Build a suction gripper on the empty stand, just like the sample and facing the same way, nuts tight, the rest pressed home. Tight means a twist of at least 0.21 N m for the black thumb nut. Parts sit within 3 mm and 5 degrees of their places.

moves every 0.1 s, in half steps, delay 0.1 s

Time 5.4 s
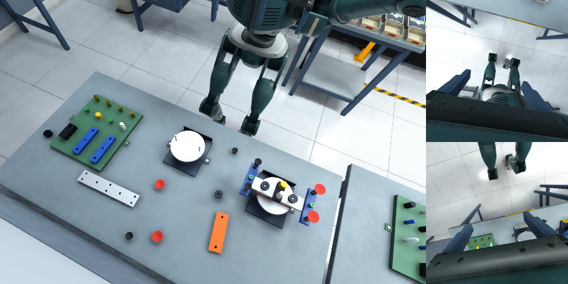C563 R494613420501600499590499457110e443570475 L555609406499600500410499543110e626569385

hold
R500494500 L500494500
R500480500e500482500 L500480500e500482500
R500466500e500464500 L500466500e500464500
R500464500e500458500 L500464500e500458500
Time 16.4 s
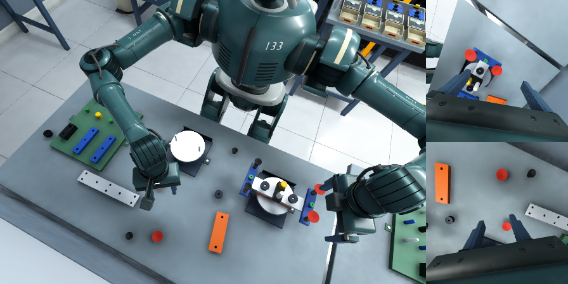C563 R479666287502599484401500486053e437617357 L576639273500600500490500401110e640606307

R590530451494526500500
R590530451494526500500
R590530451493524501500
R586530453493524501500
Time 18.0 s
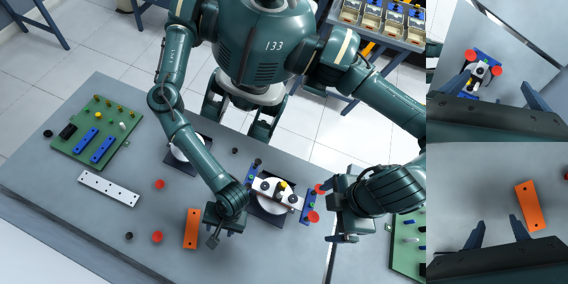C563 R516682266494597477403500523053e475623340 L576639273500600500490500401110e640606307

R460488506518488496500
R449494506524486496500
R448500505524486496500
R455504503520486497500
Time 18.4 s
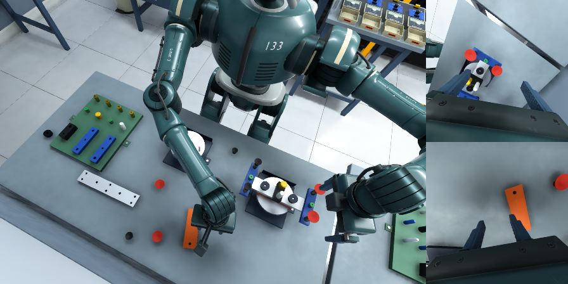C563 R508680267498599489401500515053e474622340 L576639273500600500490500401110e640606307

R472510503513490498500
R486514503507496499500
R496512501503498500500
R500504500
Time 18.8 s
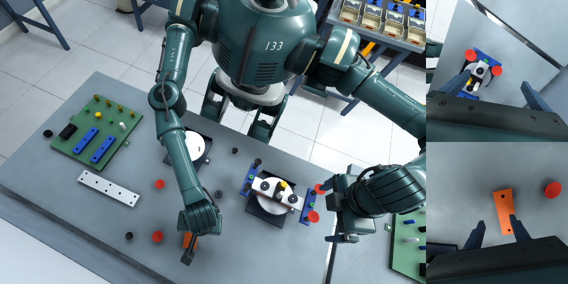C563 R501682268501600499400501508053e477621340 L576639273500600500490500401110e640606307

hold
hold
hold
R492492500
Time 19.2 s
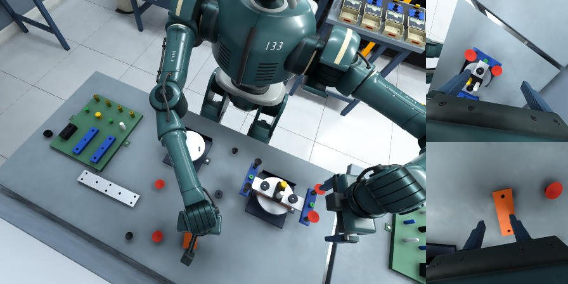C563 R501682268500600499400500507053e477621340 L576639273500600500490500401110e640606307

R484488502500502500500
R477496500501504501500
R476508502
R482514502500502500500
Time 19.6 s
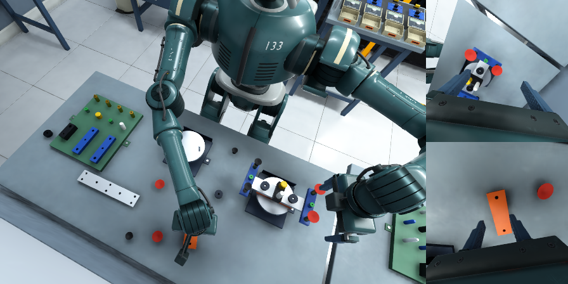C563 R497681268500600500400500509053e475621340 L576639273500600500490500401110e640606307

R492514500
R500508500
hold
hold
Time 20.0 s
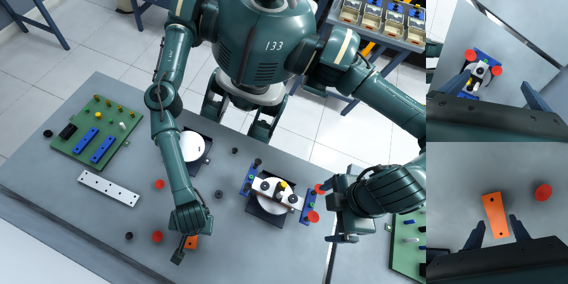C563 R496684268500600500400500510053e474622340 L576639273500600500490500401110e640606307

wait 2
R500502500
R500508500
R501512501
R501512501
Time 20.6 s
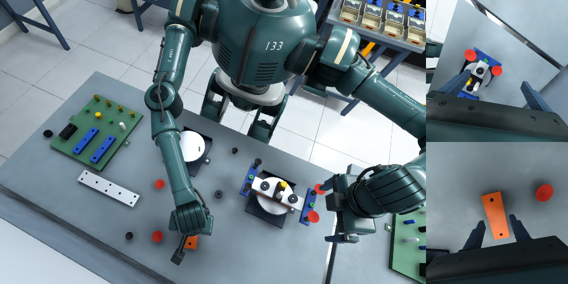C563 R496685268500600500400500510053e474622340 L576639273500600500490500401110e640606307

R499510501
R500510500
R500512500
R500512500
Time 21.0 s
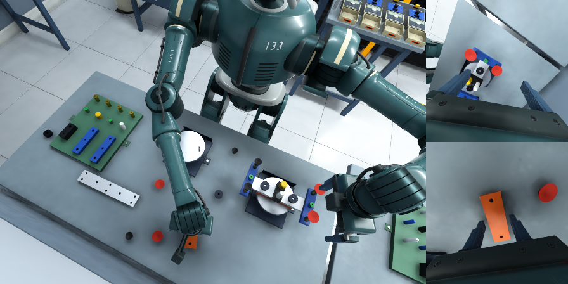C563 R496687269500600500400500510053e474624341 L576639273500600500490500401110e640606307

R500512500
R500510500
R500506500
hold
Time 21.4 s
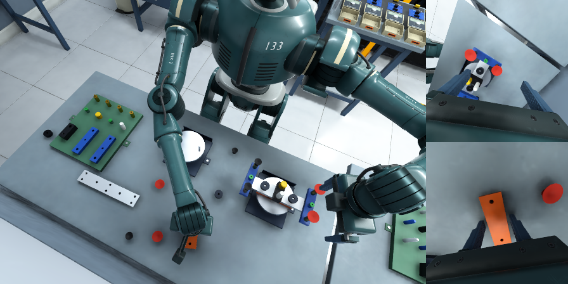C563 R496689269500600500400500510053e475625341 L576639273500600500490500401110e640606307

hold
R500500500501500499475
hold
R500500500
hold
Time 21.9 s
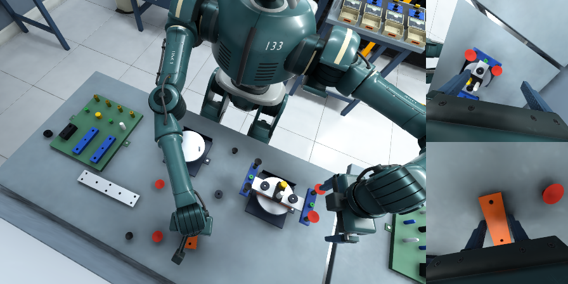C563 R495690269500600500400500510043e476625341 L576639273500600500490500401110e640606307

hold
hold
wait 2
R499488501
R499476507499494501500
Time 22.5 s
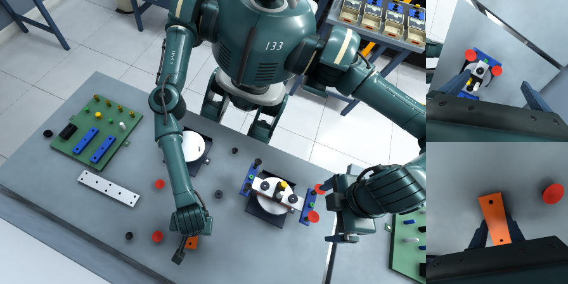C563 R496690269500600501400500510039e476625341 L576639273500600500490500401110e640606307

R497468525500482500500
R496466547500472500500
R492466559500468500500
R492468565501466499500
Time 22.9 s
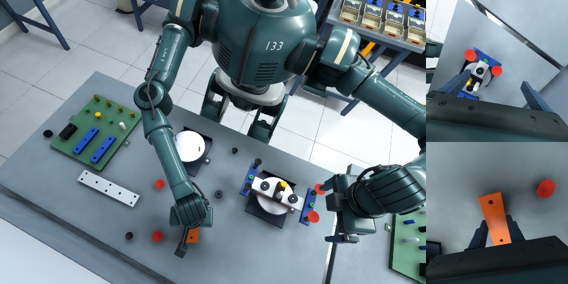C563 R495684274500600500400500497039e464623343 L576639273500600500490500401110e640606307

R493470567503464500500
R495470565503464500500
R495470565501464499500
R493470564501464499500
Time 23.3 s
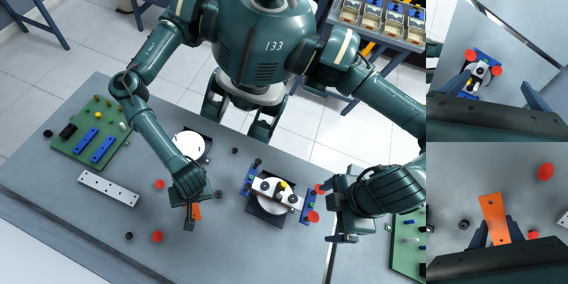C563 R494677289499600500404499471039e449622349 L576639273500600500490500401110e640606307

R493470564503464500500
R493470564501466501500
R495470565500466500500
R495470565501464499500
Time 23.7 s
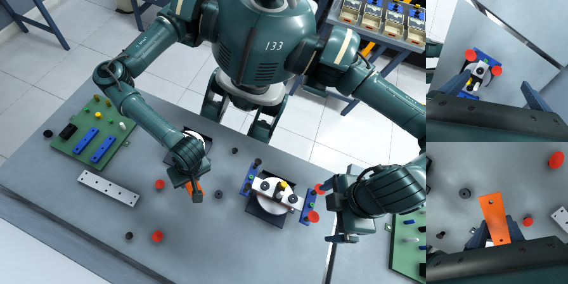C563 R492670305499600500417499444039e436619357 L576639273500600500490500401110e640606307

R493470564503464500500
R493470564503464500500
R495472565500464500500
R495472565500466500500
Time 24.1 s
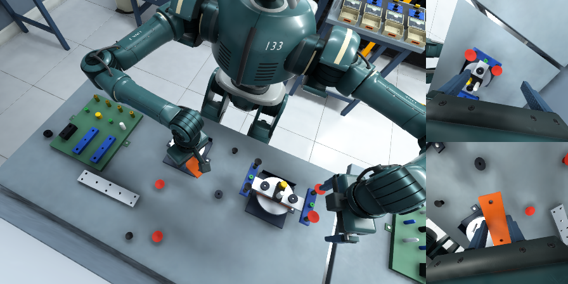C563 R491664317499600500433500426039e431617362 L576639273500600500490500401110e640606307

R496474561503468500500
R496480555503470500500
R496494538501478501500
R497508520500488500500
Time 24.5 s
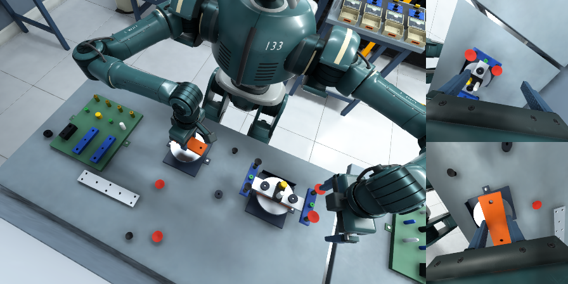C563 R490659332499600500455499411039e425614369 L576639273500600500490500401110e640606307

R500514508
R500514503
R500510500
hold
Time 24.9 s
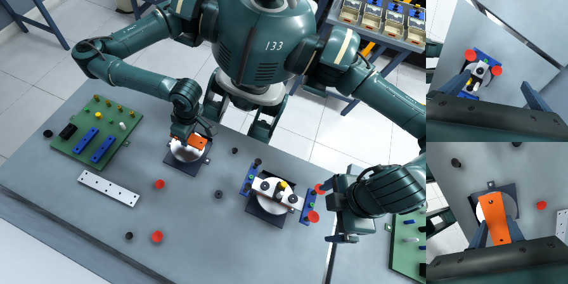C563 R490661334499600500458499409039e424616370 L576639273500600500490500401110e640606307

R500500500500498500500
hold
R500498500500500500500
hold
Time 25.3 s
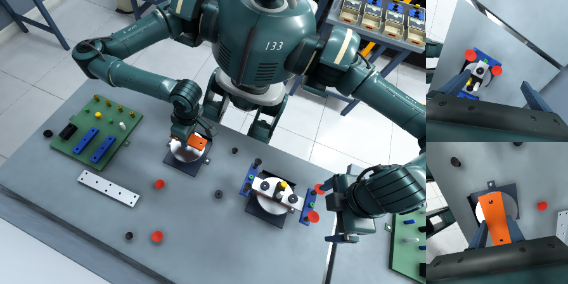C563 R490662334499600500459500409039e424616370 L576639273500600500490500401110e640606307

hold
R500500500
hold
R499504501
R499508501
R497508503
R497508503
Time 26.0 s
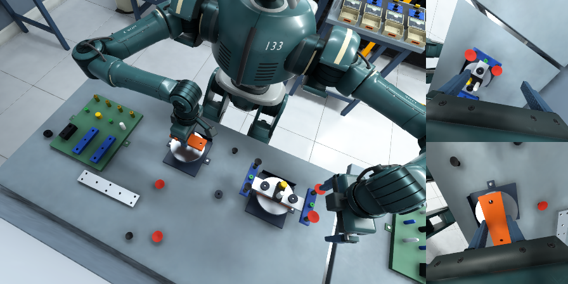C563 R490663334499600500459499409039e424616370 L576639273500600500490500401110e640606307

R497508503500502500500
R497508503
R499510501
R500510500
